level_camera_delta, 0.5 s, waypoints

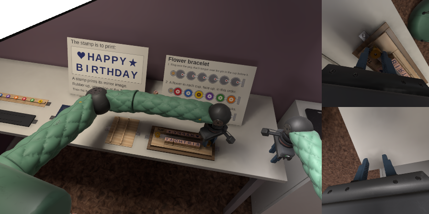R 501 848 434, 0 100 0, 17 0 99, 36. L 243 877 512, 0 100 0, -90 0 -43, 33. Camera 1724, 2 78 63, 100 -3 0

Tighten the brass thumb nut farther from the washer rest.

R500500500500500500500 L500500500500440500467
